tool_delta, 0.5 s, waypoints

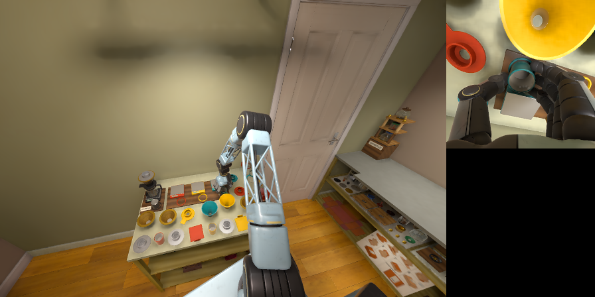R 6 941 768, 0 100 0, -89 0 -45, 47, tips 0 -34 176, 30 27 177, 0 36 178, -30 27 177. Base. Camera 1000, 0 58 82, 100 0 0

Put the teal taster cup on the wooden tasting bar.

R500500499500500500502t500499500i500501500m500501501r500501500 B500500500
